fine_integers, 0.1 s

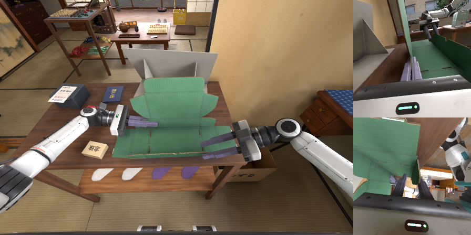R 385 -103 807, -2 88 -47, -100 -2 1, 38. L 518 95 796, 3 -98 -20, -100 -3 -2, 3. Base. Head 0 50. Camera 147 0 1276, 64 0 -77, 0 -100 0
38518,-10342,80682,-15736,15499,9546,3787,51797,9500,79601,13780,-13522,11390,254,0,0,0,3,8725

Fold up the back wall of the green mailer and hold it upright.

38322,-14642,80382,-15769,15459,9542,3780,51670,9484,79499,13695,-13610,11329,26,0,3,-1,-27,8715
